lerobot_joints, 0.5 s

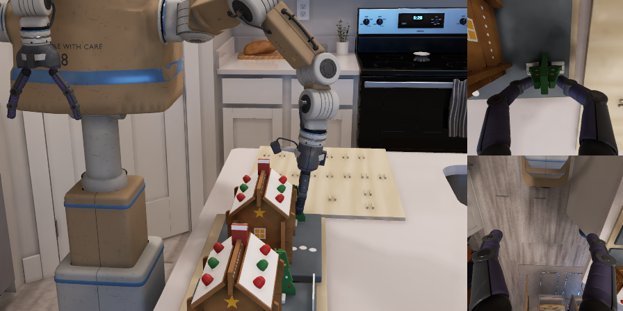R joints 126 -13 -105 79 -73 39 93, 347 7 290, 0 0 -100, 0 100 0, 126, tips 0 -74 146, 0 74 147. L joints 112 32 134 92 41 21 148, 272 552 66, 0 -16 -99, -100 0 0, 32, tips 0 24 146, 0 -24 146. Torso joints 653. Base. Camera 1588 587 604, -94 -13 -30, -13 99 -2
{"right_j1.pos": 126.2, "right_j2.pos": -12.7, "right_j3.pos": -105.5, "right_j4.pos": 79.1, "right_j5.pos": -73.2, "right_j6.pos": 38.9, "right_j7.pos": 92.7, "right_grip.pos": 100, "right_thumb_x.pos": 0.0, "right_thumb_y.pos": -74.4, "right_thumb_z.pos": 146.1, "right_index_x.pos": 0.0, "right_index_y.pos": 73.6, "right_index_z.pos": 146.7, "left_j1.pos": 111.6, "left_j2.pos": 31.8, "left_j3.pos": 134.4, "left_j4.pos": 92.3, "left_j5.pos": 41.5, "left_j6.pos": 20.9, "left_j7.pos": 147.5, "left_grip.pos": 25, "left_thumb_x.pos": 0.0, "left_thumb_y.pos": 24.3, "left_thumb_z.pos": 145.6, "left_index_x.pos": 0.0, "left_index_y.pos": -24.0, "left_index_z.pos": 146.4, "t1.pos": 652.6, "forward.pos": 0.0, "left.pos": 0.0, "turn_left.pos": 0.0}

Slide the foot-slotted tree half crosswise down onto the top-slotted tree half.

{"right_j1.pos": 126.2, "right_j2.pos": -12.6, "right_j3.pos": -105.4, "right_j4.pos": 79.2, "right_j5.pos": -73.2, "right_j6.pos": 38.8, "right_j7.pos": 92.8, "right_grip.pos": 100, "right_thumb_x.pos": 0.0, "right_thumb_y.pos": -74.4, "right_thumb_z.pos": 146.1, "right_index_x.pos": 0.0, "right_index_y.pos": 73.6, "right_index_z.pos": 146.8, "left_j1.pos": 120.2, "left_j2.pos": 28.5, "left_j3.pos": 127.5, "left_j4.pos": 97.2, "left_j5.pos": 43.3, "left_j6.pos": 25.1, "left_j7.pos": 146.4, "left_grip.pos": 26, "left_thumb_x.pos": 0.0, "left_thumb_y.pos": 24.8, "left_thumb_z.pos": 145.6, "left_index_x.pos": 0.0, "left_index_y.pos": -24.3, "left_index_z.pos": 146.4, "t1.pos": 652.6, "forward.pos": 0.0, "left.pos": 0.1, "turn_left.pos": 0.0}
